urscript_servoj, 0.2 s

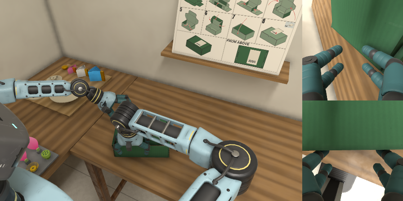R joints 93 27 -93 112 -100 81 -27, 435 -16 849, 22 9 -97, 38 -92 0, 79, tips 18 -48 131, 19 48 131, -19 48 131, -19 -48 131. L joints 96 49 -108 96 -60 31 162, 573 79 866, 34 -69 -64, -54 41 -74, 32, tips 19 23 131, 19 -25 131, -19 -25 131, -19 26 131. Torso joints 573. Base. Camera 18 -299 1509, 68 33 -66, 42 -91 -3
servoj([1.6307, 0.4739, -1.6244, 1.9490, -1.7483, 1.4149, -0.4691]) # right
rq_move(74) # right
set_thumb([0.018, -0.048, 0.131]) # right
set_index([0.019, 0.048, 0.131]) # right
set_middle([-0.019, 0.048, 0.131]) # right
set_ring([-0.019, -0.048, 0.131]) # right
servoj([1.6807, 0.8573, -1.8771, 1.6771, -1.0449, 0.5332, 2.8302]) # left
rq_move(182) # left
set_thumb([0.019, 0.023, 0.131]) # left
set_index([0.019, -0.025, 0.131]) # left
set_middle([-0.019, -0.025, 0.131]) # left
set_ring([-0.019, 0.026, 0.131]) # left
set_torso([0.573])
set_base([0.000, 0.000, 0.0000])

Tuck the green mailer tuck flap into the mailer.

servoj([1.6530, 0.4883, -1.5998, 1.9792, -1.7016, 1.4513, -0.4647]) # right
rq_move(73) # right
set_thumb([0.019, -0.048, 0.131]) # right
servoj([1.6948, 0.8623, -1.9080, 1.7064, -1.0984, 0.4999, 2.8468]) # left
rq_move(136) # left
set_thumb([0.018, 0.042, 0.132]) # left
set_base([0.000, 0.000, 0.0002])
